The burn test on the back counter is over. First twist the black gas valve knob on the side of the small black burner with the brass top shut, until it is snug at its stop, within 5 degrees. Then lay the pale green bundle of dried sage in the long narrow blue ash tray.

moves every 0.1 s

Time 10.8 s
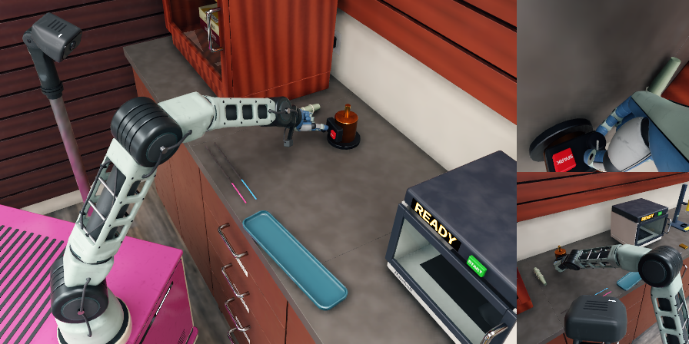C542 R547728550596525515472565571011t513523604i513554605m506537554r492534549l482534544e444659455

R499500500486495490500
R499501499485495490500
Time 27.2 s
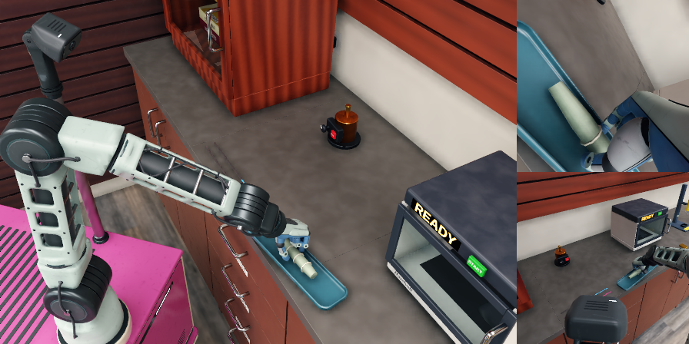C542 R523734438516597479580500561019t515518605i512560605m505538553r492535547l482535543e402644431

Rm500500505r500499505
Rt498499500m500500505l500498505
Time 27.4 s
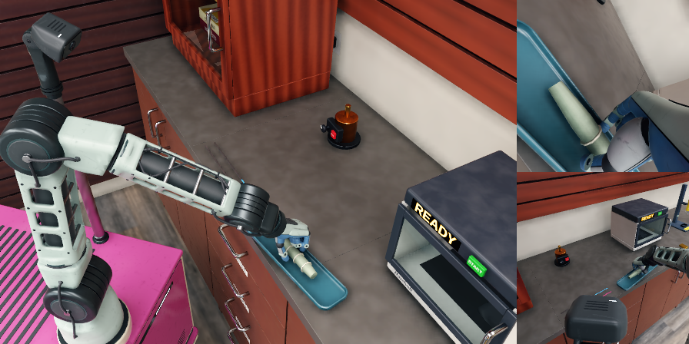C542 R523734438516597479580500561022t514516605i512562605m505537556r492534549l482534545e402644431

R498496501m500500505l500499503
R497491502t499497500i500503500m500499504r500500502
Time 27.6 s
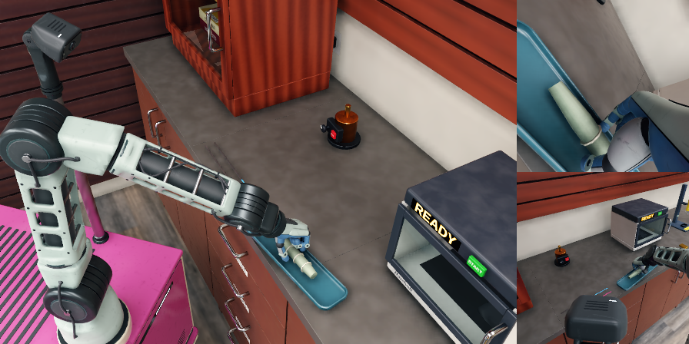C542 R523734438516597479580500561022t513516605i512563605m505537558r492534552l482533547e401644431

R495481504m500499504r499501503l500500501
R492472504t500497500i501503500r499500503l501500502
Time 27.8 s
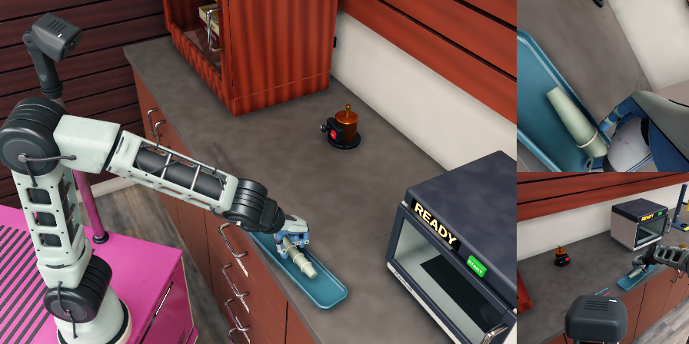C542 R522730439516597479580500561024t513514605i512565605m505536561r492534553l482533548e399644431

R488462504t500494500i501506500
R484456503t500497500i500503500r500500501
